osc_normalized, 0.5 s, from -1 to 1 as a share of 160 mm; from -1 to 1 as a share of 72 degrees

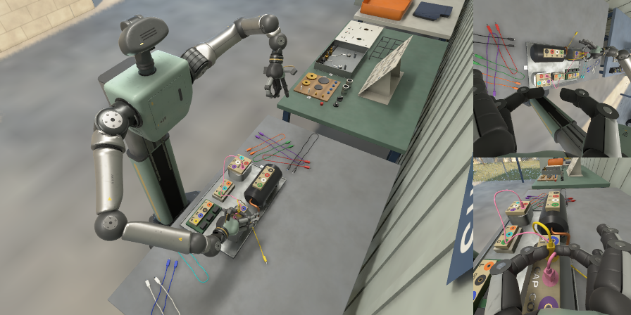R 514 -92 134, -7 93 -35, 100 9 3, 6, tips 0 -14 128, 23 77 145, 0 10 131, -23 77 145. L 423 329 414, 23 -52 -83, -7 -85 52, 22, tips 0 21 129, 23 -103 129, 0 -19 130, -23 -100 132. Base. Camera 905 -640 1247, -38 54 -75, 84 55 -4

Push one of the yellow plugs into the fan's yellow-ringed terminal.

[-0.002, 0.001, -0.048, -0.005, -0.002, -0.003, 1.00, 0.000, 0.000, 0.000, 0.000, 0.000, 0.000, 0.000, 0.000, 0.000, 0.000, 0.000, 0.000, 0.000, 0.000, 0.000, 0.000, 0.000, 0.000, 0.64, 0.000, 0.000, 0.000, 0.000, 0.000, 0.000, 0.000, 0.000, 0.000, 0.000, 0.000, 0.000, 0.000, 0.000, 0.000]
